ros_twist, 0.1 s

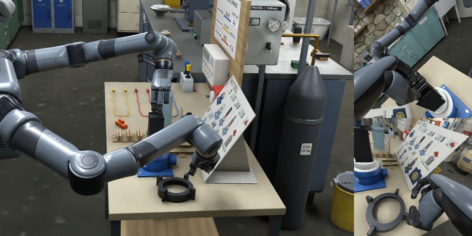R 640 -275 961, -21 30 -93, 82 57 0, 7, tips 17 30 107, 25 62 109, 6 44 75, -13 40 67. L 588 -32 1088, -3 -9 -100, 38 92 -9, 20, tips 16 -28 124, 25 -65 125, 6 -64 125, -13 -41 61. Camera 25 -1535 1744, 36 84 -39, 93 -37 6

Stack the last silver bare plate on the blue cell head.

right_twist: {linear: {x: 0.000, y: 0.000, z: 0.000}, angular: {x: 0.00, y: 0.00, z: 0.00}}
right_gripper: {position: 0.007}
right_thumb: {thumb_x: 0.000, thumb_y: 0.000, thumb_z: 0.000}
right_index: {index_x: 0.000, index_y: 0.000, index_z: 0.000}
right_middle: {middle_x: 0.000, middle_y: 0.000, middle_z: 0.000}
right_ring: {ring_x: 0.000, ring_y: 0.000, ring_z: 0.000}
left_twist: {linear: {x: 0.064, y: 0.062, z: 0.118}, angular: {x: 0.04, y: -0.07, z: 0.75}}
left_gripper: {position: 0.024}
left_thumb: {thumb_x: 0.000, thumb_y: 0.000, thumb_z: 0.000}
left_index: {index_x: 0.000, index_y: 0.000, index_z: 0.000}
left_middle: {middle_x: 0.000, middle_y: 0.000, middle_z: 0.000}
left_ring: {ring_x: 0.001, ring_y: 0.002, ring_z: 0.011}
